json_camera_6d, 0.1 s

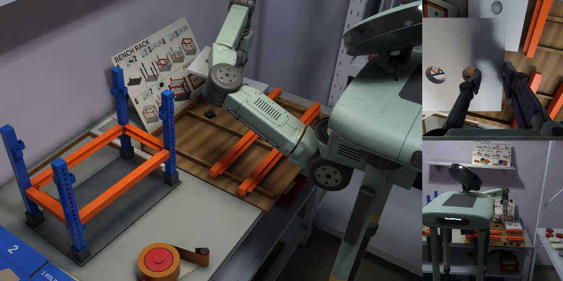R 85 -263 1653, -8 70 71, 91 34 -23, 36. Base. Camera 1043, 2 -78 -63
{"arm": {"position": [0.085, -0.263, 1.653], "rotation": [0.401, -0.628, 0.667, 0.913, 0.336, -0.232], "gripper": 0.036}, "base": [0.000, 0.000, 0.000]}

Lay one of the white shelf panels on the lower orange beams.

{"arm": {"position": [0.051, -0.273, 1.610], "rotation": [0.372, -0.663, 0.649, 0.922, 0.346, -0.175], "gripper": 0.027}, "base": [0.000, 0.000, 0.000]}
